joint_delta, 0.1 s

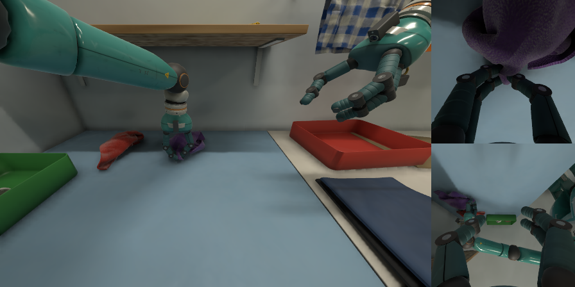R joints 77 74 -70 90 -43 69 12, 462 -196 229, -12 69 -72, -98 -17 0, 59, tips 0 -39 145, 12 38 147, -12 38 147. L joints 84 18 -81 32 -95 76 -49, 607 126 25, 2 9 -100, 17 -98 -9, 1, tips 0 12 146, 12 -8 146, -12 -5 148. Torso joints 485. Base. Head 0 29. Camera 199 0 289, 88 0 -48, 0 -100 0

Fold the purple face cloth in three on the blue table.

R500499500500500500500501t500500500i500500500m500500500 L500529496561492496536499t500489495i500507498m500509496 B500500500 E500500
